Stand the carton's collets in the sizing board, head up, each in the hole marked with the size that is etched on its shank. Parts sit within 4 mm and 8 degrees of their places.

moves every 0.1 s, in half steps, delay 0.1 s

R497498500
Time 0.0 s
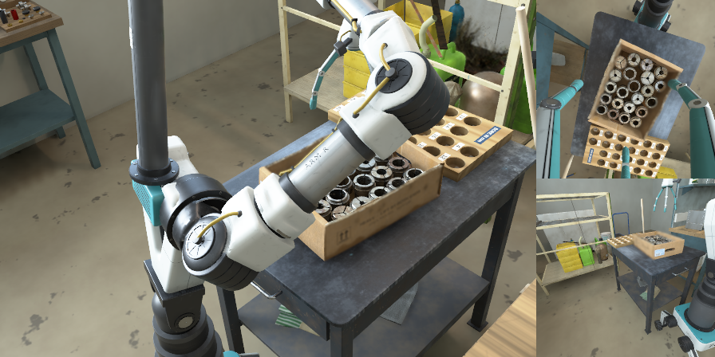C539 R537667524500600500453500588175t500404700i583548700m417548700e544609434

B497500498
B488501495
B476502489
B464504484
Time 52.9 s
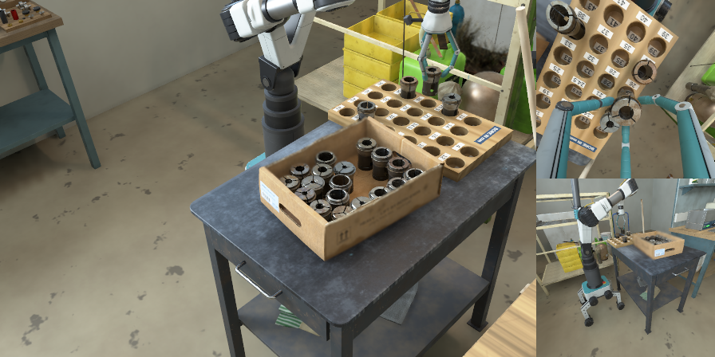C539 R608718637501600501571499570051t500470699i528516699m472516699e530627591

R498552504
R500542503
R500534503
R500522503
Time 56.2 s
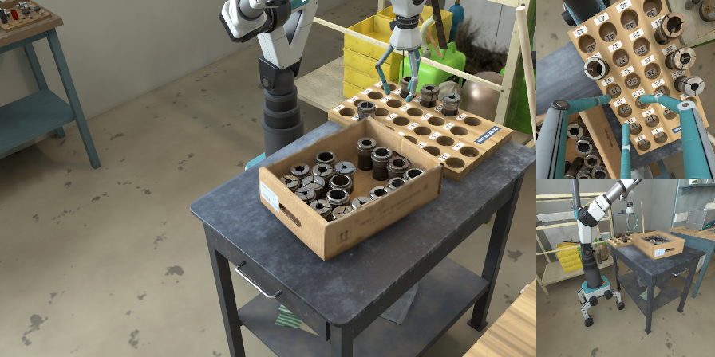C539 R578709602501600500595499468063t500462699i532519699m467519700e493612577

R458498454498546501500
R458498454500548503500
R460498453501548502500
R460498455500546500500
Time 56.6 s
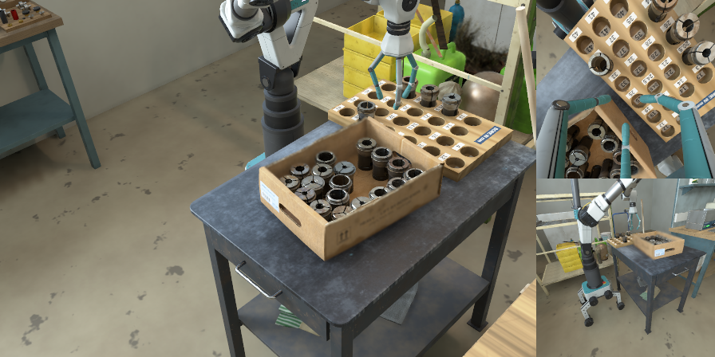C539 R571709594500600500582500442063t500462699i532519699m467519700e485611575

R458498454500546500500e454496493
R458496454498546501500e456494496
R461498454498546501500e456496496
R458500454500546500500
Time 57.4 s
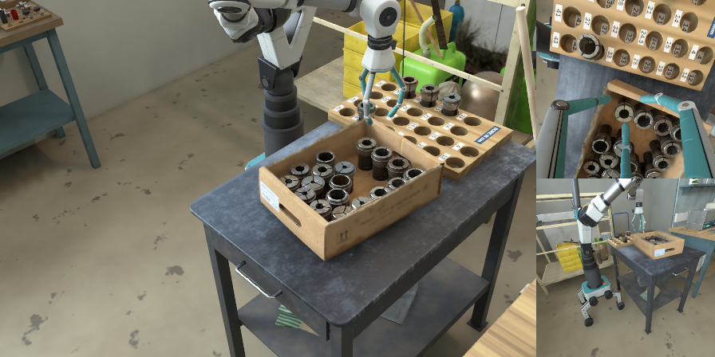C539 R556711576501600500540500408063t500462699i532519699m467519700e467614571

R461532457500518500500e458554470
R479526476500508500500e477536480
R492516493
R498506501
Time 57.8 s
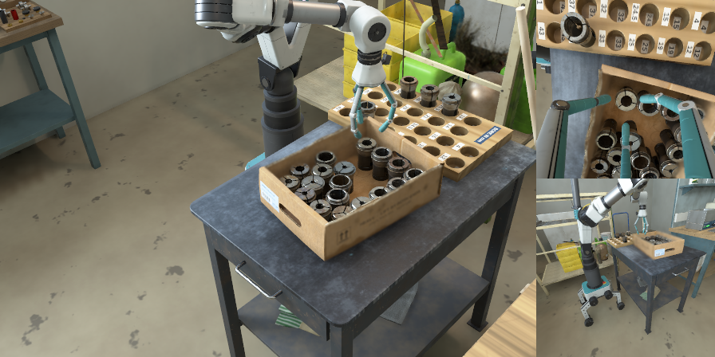C539 R551716570500600501532500405063t500462699i532519699m467519700e462621567

hold
hold
hold
R500506503
R501516504
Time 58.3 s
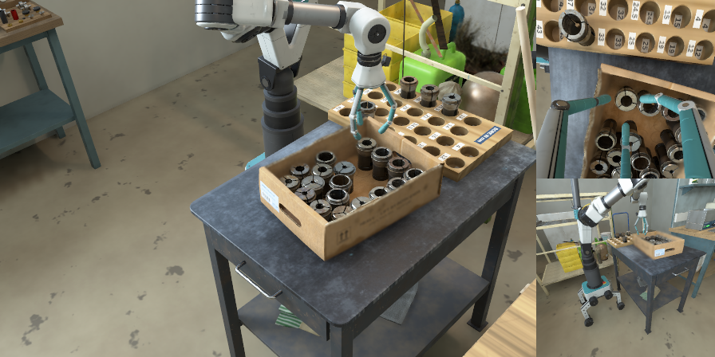C539 R551716570500600500532500405063t500462699i532519699m467519700e462621567

R501534504
R502546503498500501500
R501550502e509536483
R501544502e505542481
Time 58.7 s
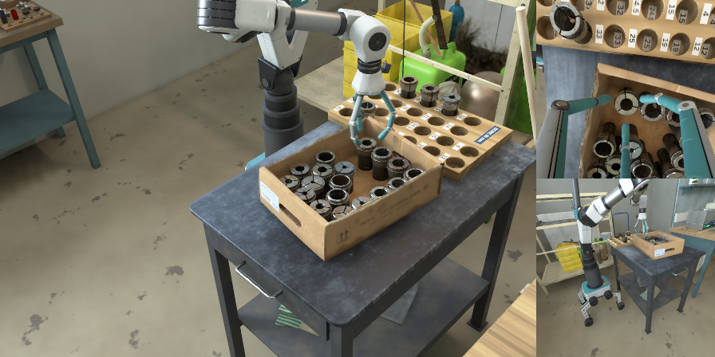C539 R551724570500600500533500405063t500462699i532519699m467519700e463624565

R500534503e498542481
R500526503t500502500i499499500m502499500e497530487
R500518503t500503500i496498500m505497499e499516493
R501512504t500510498i488493498m513492497e499510496
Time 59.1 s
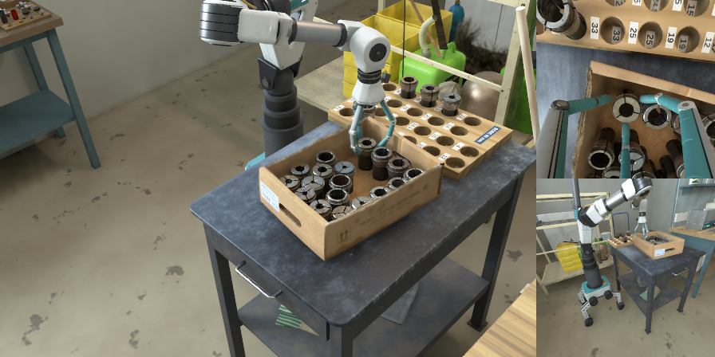C539 R551729570500600500532500405060t500463699i531518699m469518699e464629563

Rt500502500i498499500m502498500
Rt500498501i502501501m498501501
R500500503m497502501
Rt500502500i501500500m499501500
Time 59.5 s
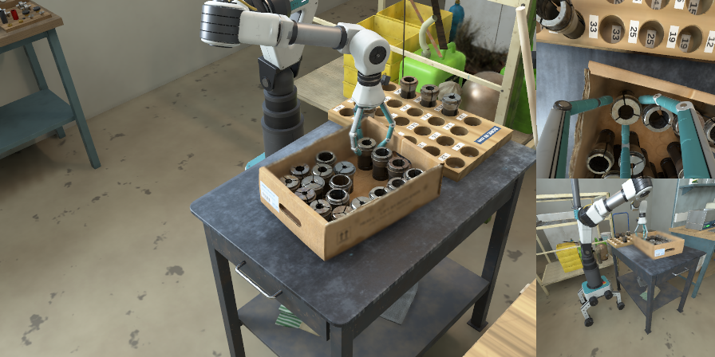C539 R551730570500600500532500405058t500464700i531518700m470517700e464630563

Rt500504499i495497499m505497499
Rt500510498i486492497m514492497
Rt500502500i497499500m503499500
Rt500506499i492496498m507496498
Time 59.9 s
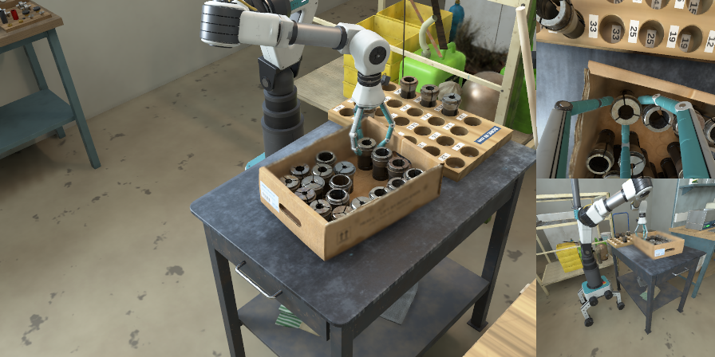C539 R551730570500600500532500405051t500469699i528516699m472516699e464630563

Rt500513497i484491496m516491496
R500494503t500519495i477486493m523487493
R500484503t500519495i475485492m524486492
R500466503t500519495i475485492m524486492
R501432502
R501402504e484466515
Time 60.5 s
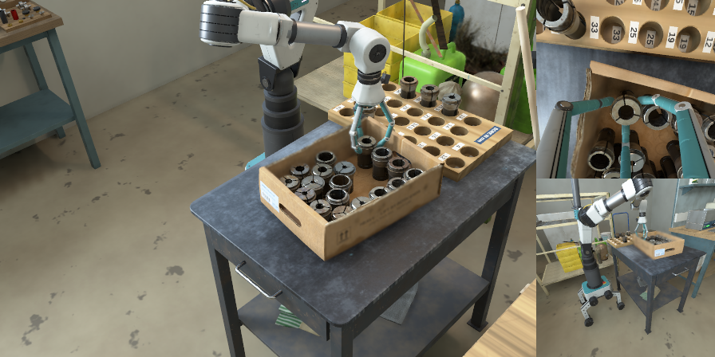C539 R551726570500600500532500405050t500470698i527516699m473516699e463628563

R502374503500494500500m525486492e483456521
R503366508500488500500e486458521
R511382517500476500500e499464518
R522408531500464500500e514472514
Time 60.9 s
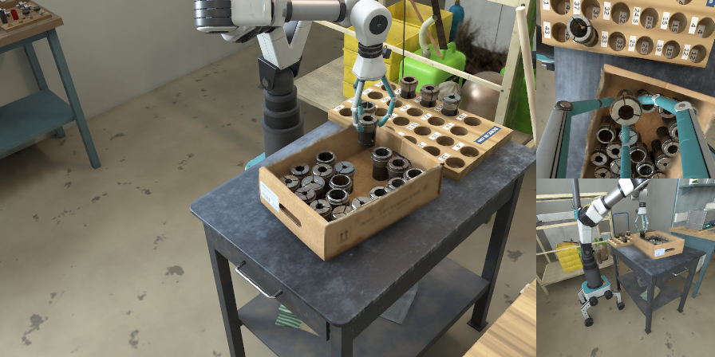C539 R552706570500600500538500408049t500470698i528516699m473516699e461621567

R532434544500456500500e530476512
R539454553500454500500
R543468558500452500500
R544480562500452500500
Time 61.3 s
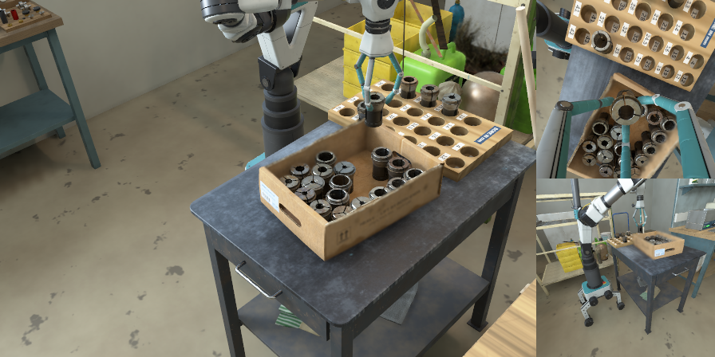C539 R558697578500600500562500421049t500470698i528516699m473516699e467617569

R546486561500452500500
R546490561500454500500e555496508
R546492561500454500500e553496509
R547494562502454499500e554496511
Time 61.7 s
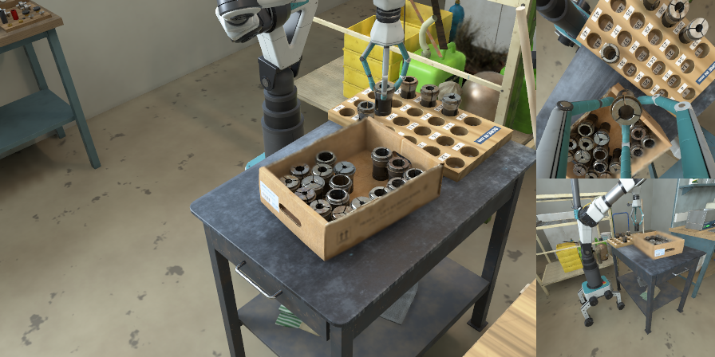C539 R566696588500600500581500442049t500470698i528516699m473516699e476615570

R547496562502454499500
R547494562502454499500
R547494562500452500500i474485491m524485492
R547494562500452500500
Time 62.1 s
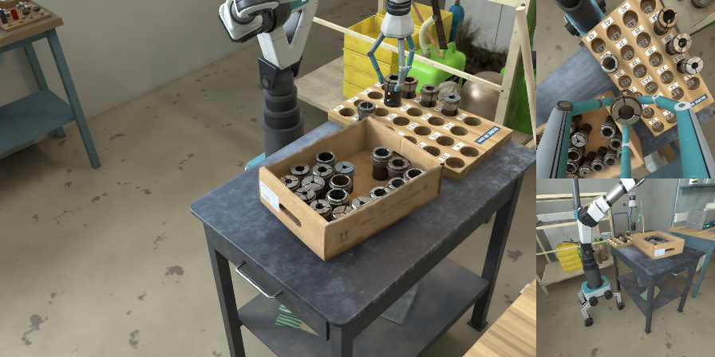C539 R574696598500600500594500466049t500470698i528516699m473516699e487615572

R547496562500452500500
R545496564500454500500e556506516
R544496562500454497500e555506518
R544496562499454498500e557506521
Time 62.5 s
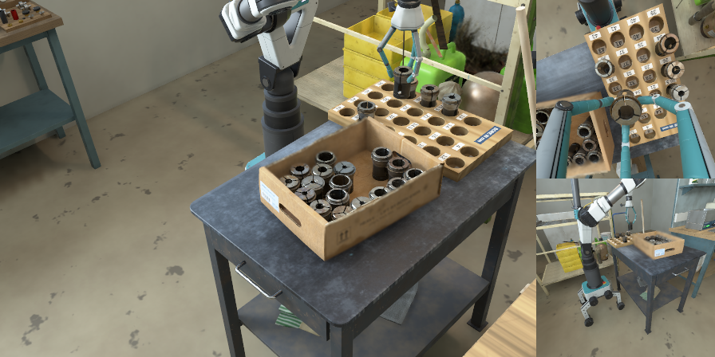C539 R582696609500600500600500494049t500470698i527516699m473516699e497616575

R547498562500454500500e562514520
R549502565500454500500e565514525
R552512569502460499500e568520525
R552522569502470499500e566518529
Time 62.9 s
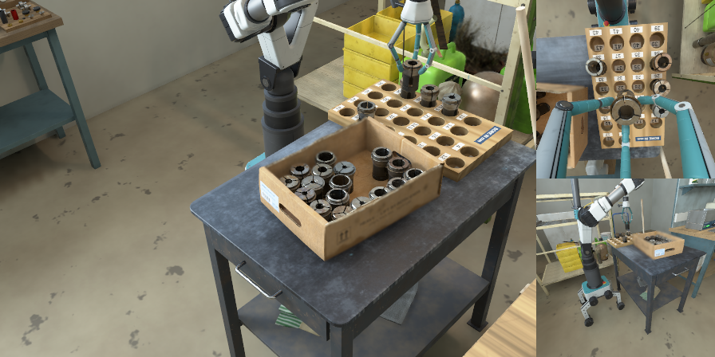C539 R591697619500600500598500521049t500470698i527516699m473516699e508618580

R538526551499482498500
R523522533
R508512514
hold
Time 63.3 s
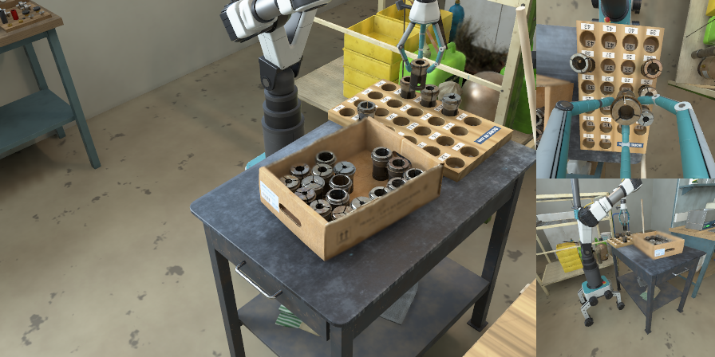C539 R596702626500600500596500529049t500470698i527516699m473516699e515620583

hold
hold
R498496504
hold
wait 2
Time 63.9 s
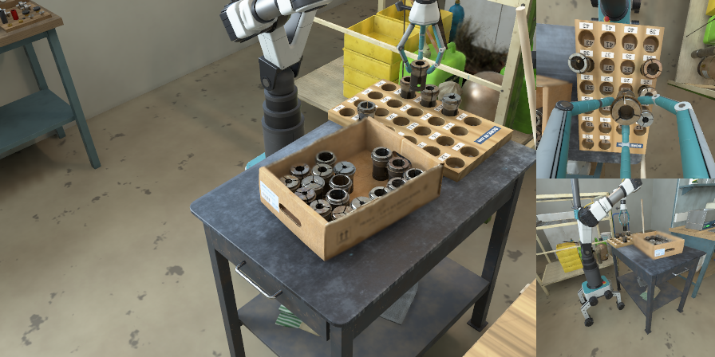C539 R596702626500600500596500529049t500470698i527516699m473515699e515620583

R500510503
R498530504
R498564504499500498500
R498588504e509540483
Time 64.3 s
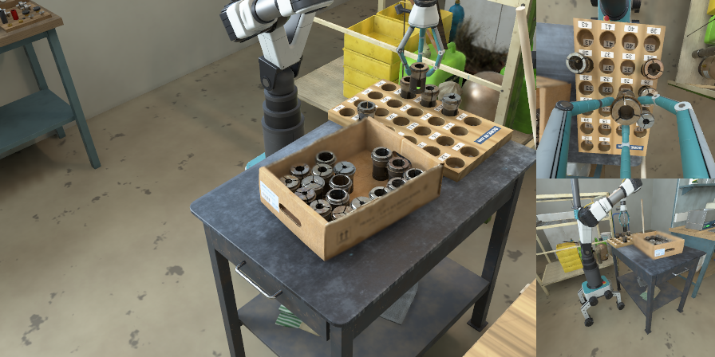C539 R596707626501600500596500529049t500470698i527516699m473516699e516622582

R497592502500500497500e513542484
R498582504e512540486
R498564504e511530491
R500552503
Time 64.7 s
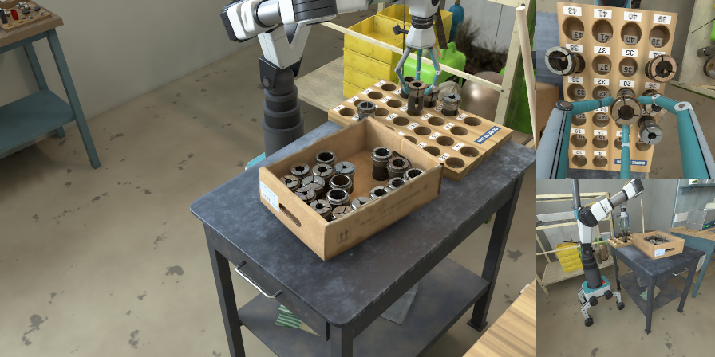C539 R596723626502600500596499529049t500470698i527516699m473515699e518629580

R500542503
R500534503
R500522503
hold
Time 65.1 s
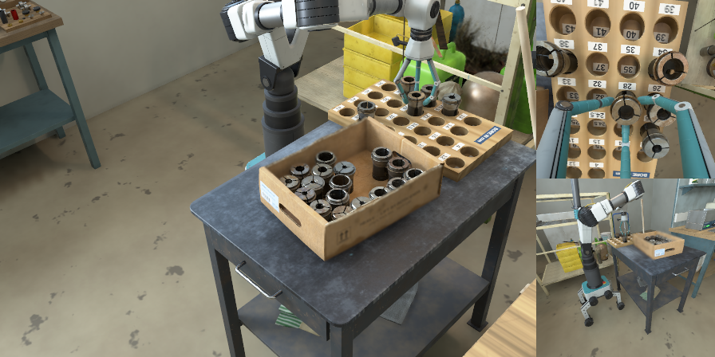C539 R596730626502600500596498529049t500470698i527516699m473515699e520632579

hold
hold
R500500503497500500500t500509499i487492497m513493497
R498496504t500499500i500500501m500500501
R498486504i501500500m499500500
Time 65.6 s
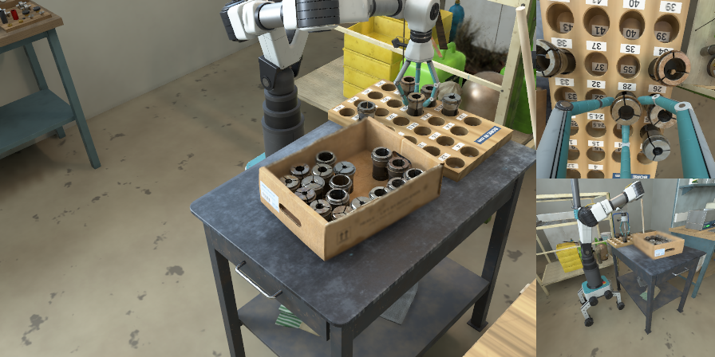C539 R596730626502600499596498529050t500470699i527516699m473516699e520632579

R497470502t500498500i501501500m499500500
R498438501i501501499m499500499
R496410495500498500500t500498499i501501499m499501499e478460505
R484402470500492500500t500497500i502501500m498502500
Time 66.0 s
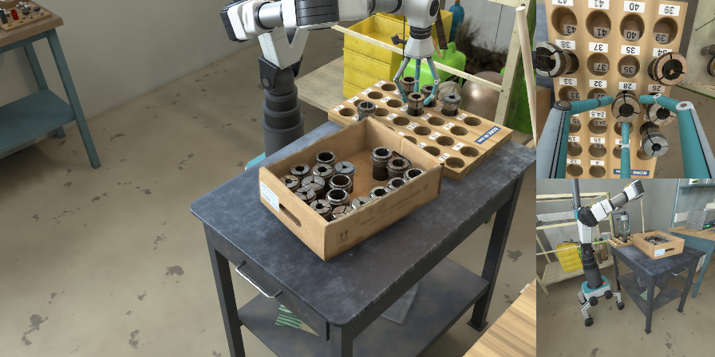C539 R596724626502600499596498529055t500467699i530518699m470517699e518628580

R467414439500486500500t500496500
R451438409498480501500t500497501i502501500m498501500
R441462391500474503500t500498501i501500500e409508447
R438482383500470503500i501500500e409520447
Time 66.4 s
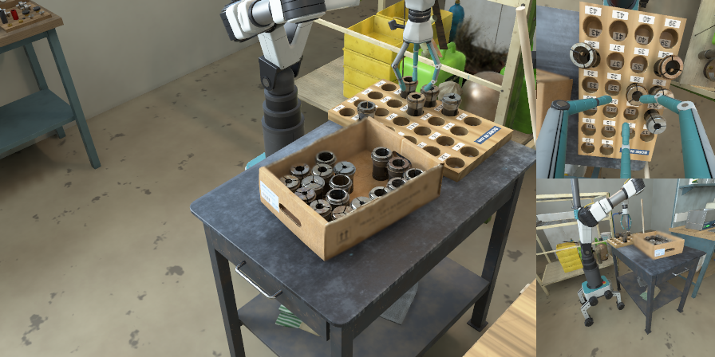C539 R590710615502600499593498537062t500463699i532519699m468519699e505625573

R437494382500468503500e409526450
R436498380500468503500e411528456
R437498382500468503500
R437498382498468501500
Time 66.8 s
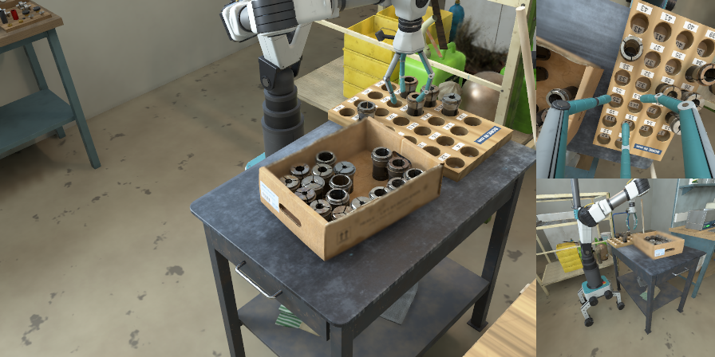C539 R579709594501600500584499554063t500462699i533519699m467519699e488629565

R438500380498468501500
R437502382497470502500e420530477
R438508383498472504500e429528482
R445518395498478501500e441530483
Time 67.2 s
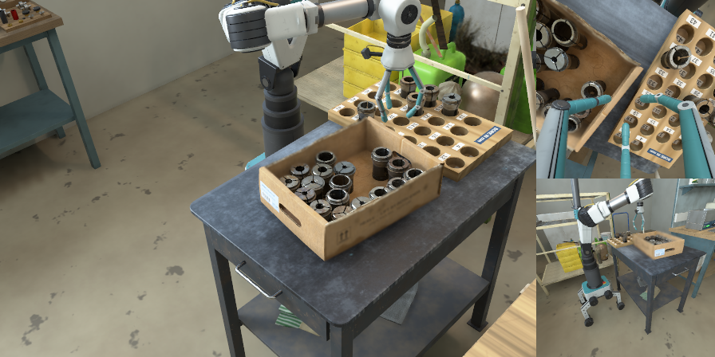C539 R567710573501600500573499569063t500462699i533519699m467519699e474635561

R453528412498484501500e450532486
R467532442
R484526470498496501500
R495514494
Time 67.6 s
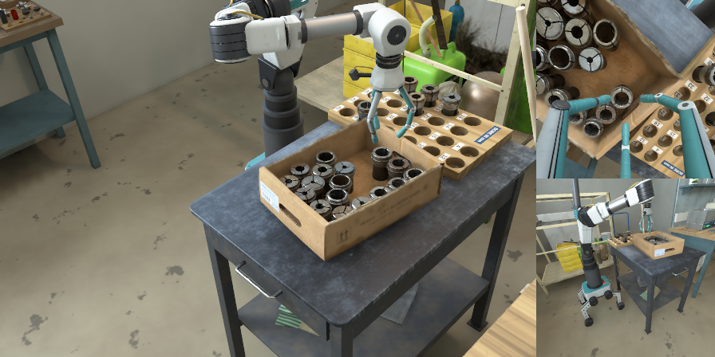C539 R560715558500600500566500575063t500462699i533519699m467519699e467639559

R500506500500500500500
hold
hold
hold
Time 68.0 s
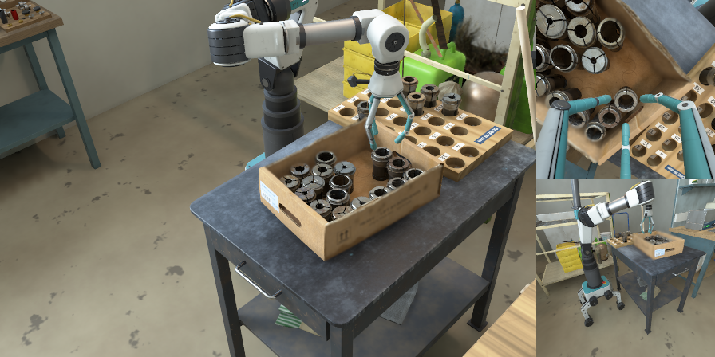C539 R559716557500600500566500575063t500462699i533519699m467519699e467640559

R501506504
R501516504
R501534504500502500500
R501546502500504500500
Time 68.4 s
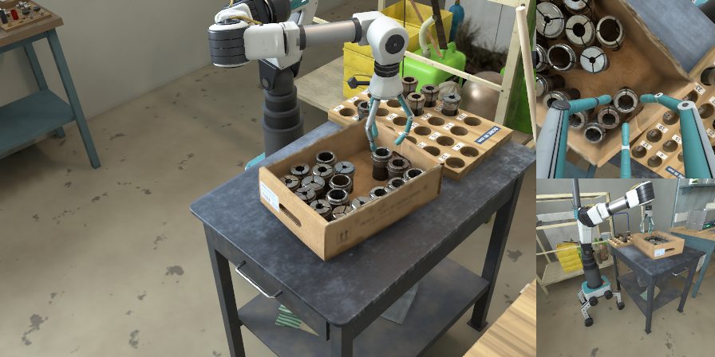C539 R560719557500600500566500575063t500462699i533519699m467519699e468641559

R500550503
R501544502
R500532503
R500524503t500502500i498499500m502499500e502506499
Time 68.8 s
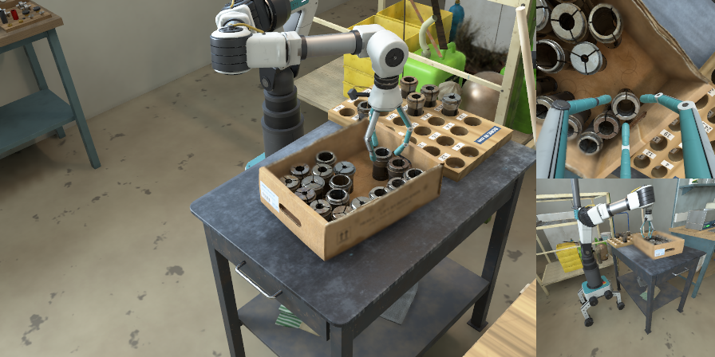C539 R560727557500600500567500574063t500462699i533519699m467519699e468645558

R500518503t500504499i495497499m505497499e502506499
R500512503t500502500i499499500m501499500
R500506503t500505499i494497499m505497499
Rt500499501i501500501m500500501
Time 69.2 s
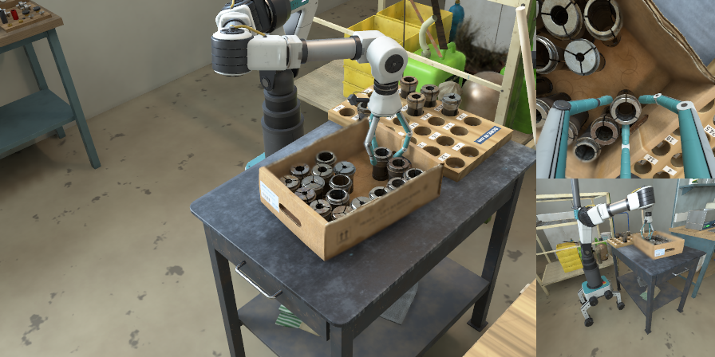C539 R560730557500600500567500574057t500466699i530517699m470517699e468646557

hold
Rt500503500i495497500m505498500
Rt500513497i484491496m515491496
Rt500521494i474486492m525486492
Rt500519495i475486492
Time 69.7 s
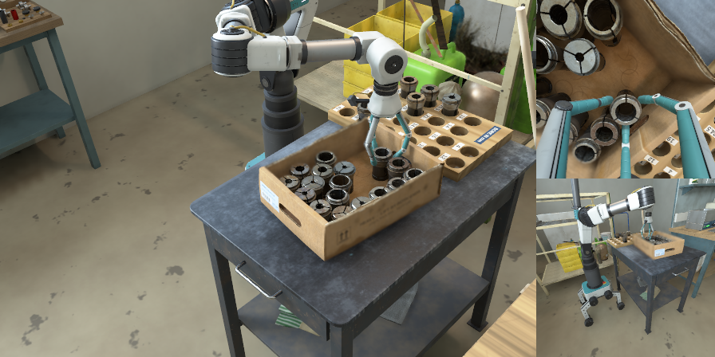C539 R560730557500600500567500574052t500468699i528516699m472516699e468646557

R500490503t500519495i475485492m525486492
R501478504m525485492
R501454504i474485492
R500422503
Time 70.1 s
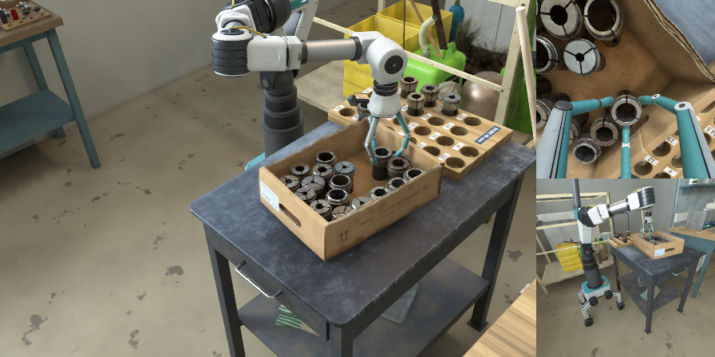C539 R560729557500600500567500574051t500469698i528516699m472517699e468645558

R500394503e497460510
R500374503498498501500e498452514
R504372518498492501500e507450515
R506380543500486500500e508450517
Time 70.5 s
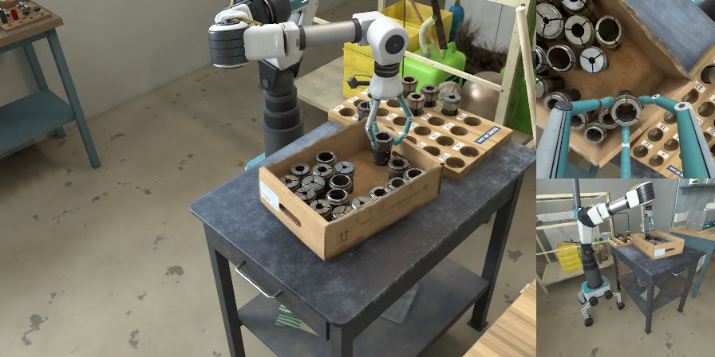C539 R560712557500600500567500575051t500469698i527516699m472516699e468637560

R510404574500480500500e512456516
R514432604500474500500e520462515
R516460623501472502500e530474512
R518478632500472500500m526486492e536476513
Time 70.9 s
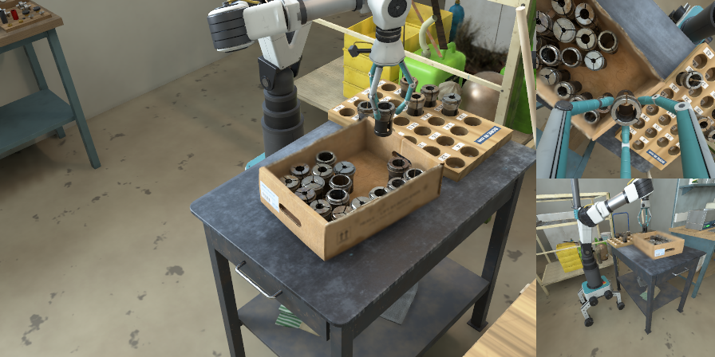C539 R562697570500600500557500582051t500469698i527516699m472516699e471630563

R517490634500472500500e538478513
R517494634500472500500e544480514
R517496634501472502500e551480516
R519496633503472500500e556480519
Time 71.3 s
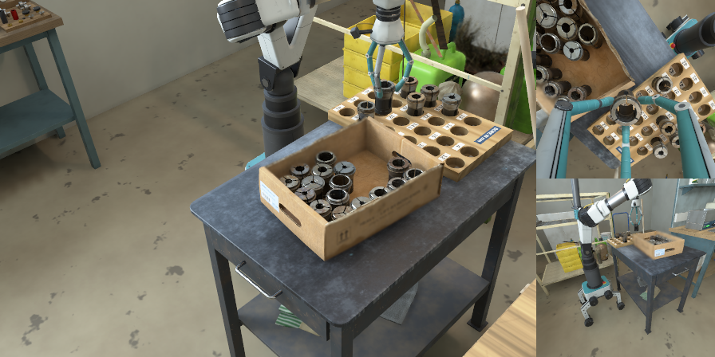C539 R565696593500600499542501591051t500469698i527516699m472516699e479625565

R517498634503472500500e561480523
R517502634502474499500e567482526
R517510627500478500500e567486526
R514520611500484500500e563492524
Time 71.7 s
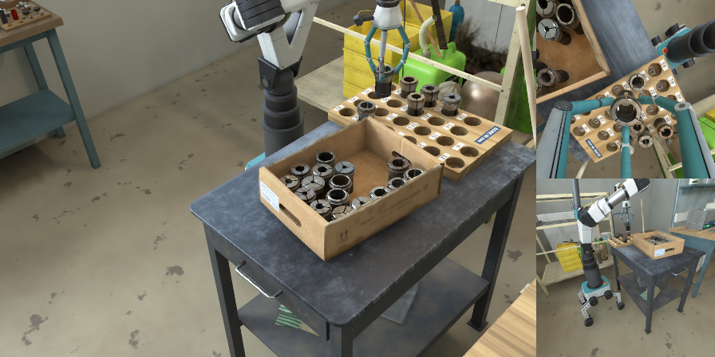C539 R568696615500600500527500596051t500469698i527516699m472516699e491621570

R510526584500490500500e548502515
R505524552e529506508
R503518526e512510498
Re502508496
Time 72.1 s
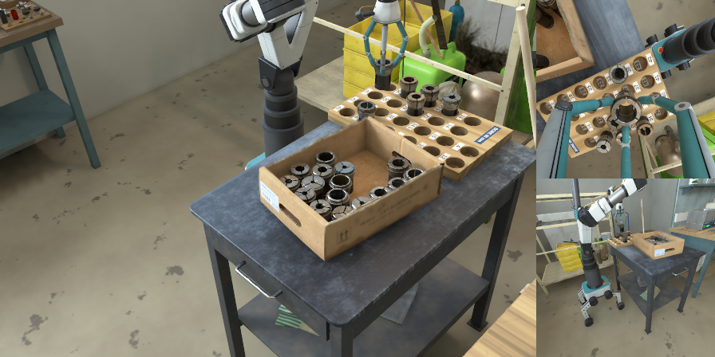C539 R570701629500600499521501598051t500469698i527516699m472517699e498621573

hold
hold
hold
hold
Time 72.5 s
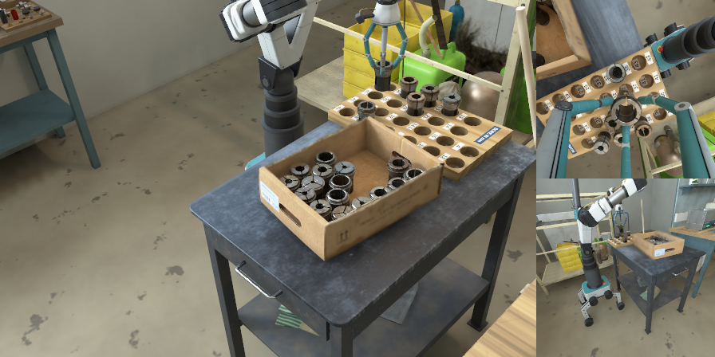C539 R570702629500600500521500598051t500469698i527516699m472516699e499621573

R498512501502500499500
R498530501t500518496i475484491m527486492
R496564501503500498500e503534485
R497588500e503546478
R497592502503498498500e508548481
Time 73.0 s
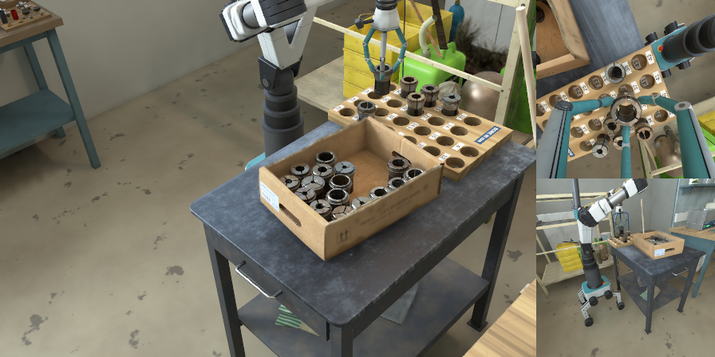C539 R570709629501600501521499598051t500469698i528515699m473517699e499626570

R500582503i473486491m525486492
R500562503
R500550503
R498540504
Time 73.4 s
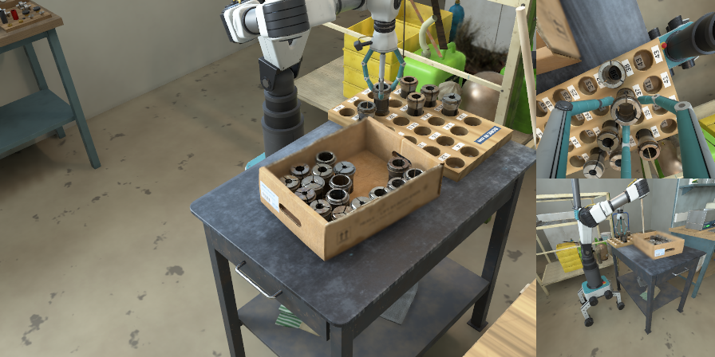C539 R570723629502600502521498598051t500469698i528516699m473517699e501633568

R498536504
R500522503
hold
R500500503
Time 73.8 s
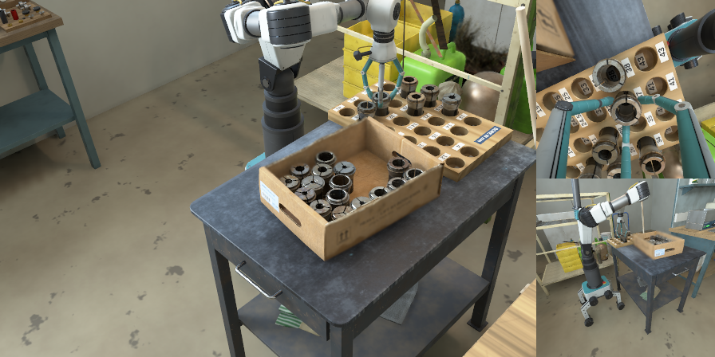C539 R570730629502600502521498598051t500469698i528516699m473517699e502636568

hold
hold
R501498504t500509499i486493497m513493497
R501496504498502501500t500499500i500500501m500500501
R500486503i501500500m499500500
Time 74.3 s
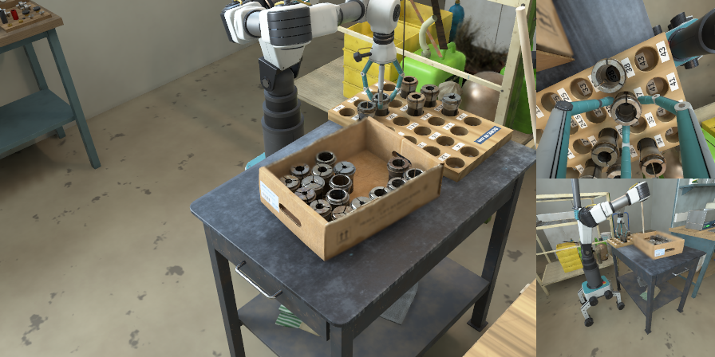C539 R570730629502600502521498598052t500469699i528516699m472517699e503636568

R500470503t500498500i501500500m499501500
R498442501t500499500i501501499m499501499e484470505
R499418496t500498500i501501499m500500499e474460506
R500408472500504500500t500497500i503502500m498501500e456458499
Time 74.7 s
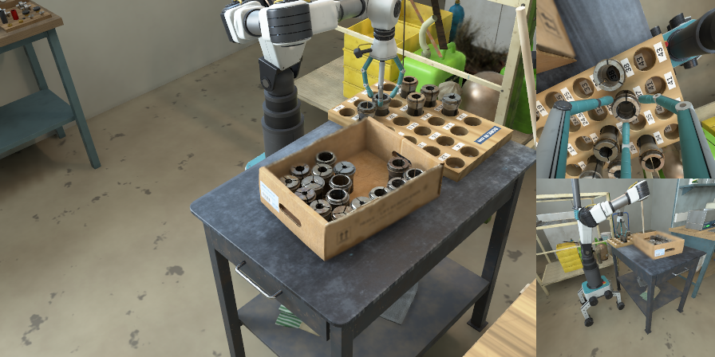C539 R570724629501600502521498598056t500466699i530517699m470518699e501631569

R498416440500510500500t500497500
R499436406500518500500m498501500
R497460387498524501500t500498501
R499480376498526501500m499500500
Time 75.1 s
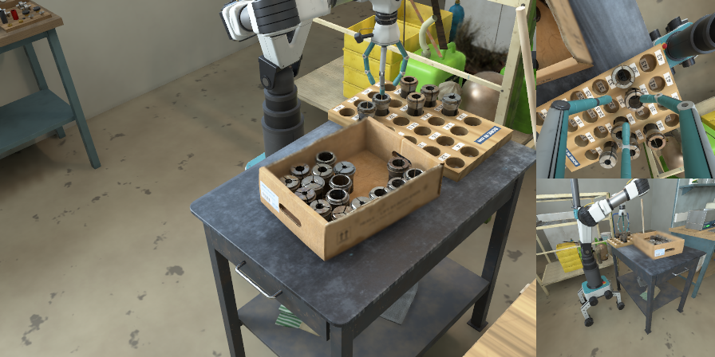C539 R570711617502600502528498596062t500463699i532519700m468519699e490628566

R499490373498528501500e444514481
R498496372498528501500
R498496372498528501500
R498498372497528502500
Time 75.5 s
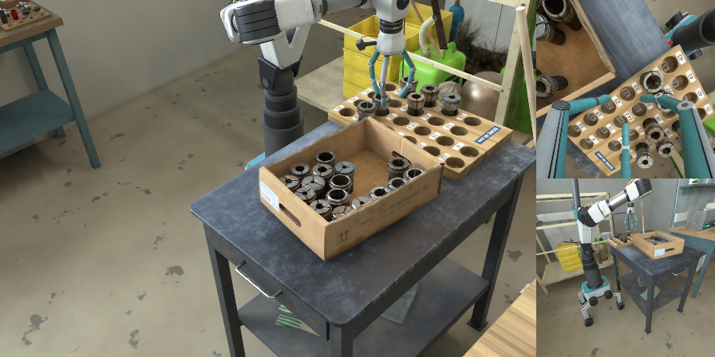C539 R569709595501600502543498590063t500462700i532519700m467519699e481631563

R498498372497528502500
R499498373497528502500e475516491
R499500373497528500500e485516491
R499502373497528500500e491516492
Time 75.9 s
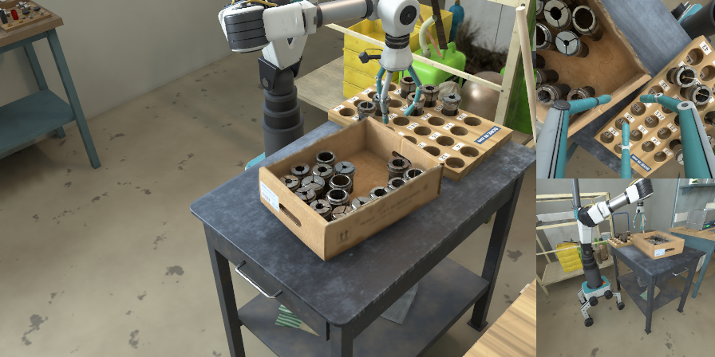C539 R569709572500600501558499582063t500462700i532519700m467519699e477634561

R499508376497526500500e497520490
R497520390498518501500e505524493
R498530410498512501500e507528492
R500530442e505524493
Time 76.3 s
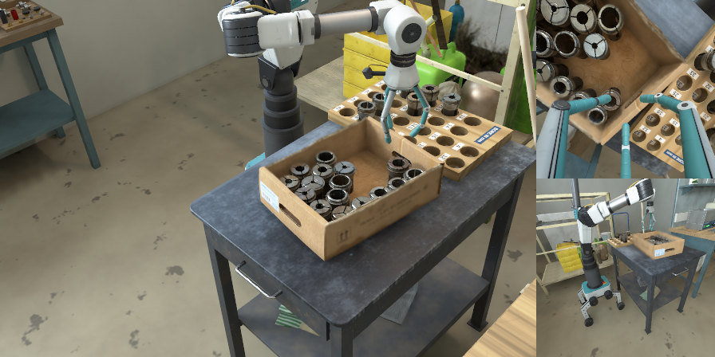C539 R568712551500600501569499573063t500462700i532519700m467519699e477638560

R500524472e503520495
R501514492e503510498
hold
hold
